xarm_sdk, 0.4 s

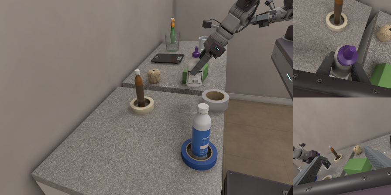R 264 -429 273, 84 54 -7, 49 -80 -34, 110. L 451 -39 166, 57 11 -81, 19 -98 0, 40. Camera 355 682 490, 35 -77 -53, -93 -36 -9
right.set_servo_cartesian([264.0, -429.4, 272.9, -101.3, -69.5, -46.6])
right.set_gripper_position(850)
left.set_servo_cartesian([451.0, -38.6, 165.8, -179.8, -35.4, 11.0])
left.set_gripper_position(308)

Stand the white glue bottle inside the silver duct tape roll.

right.set_servo_cartesian([263.1, -429.6, 273.0, -101.4, -69.6, -46.5])
left.set_servo_cartesian([366.6, -36.1, 157.5, -179.1, -34.9, 15.0])
left.set_gripper_position(235)
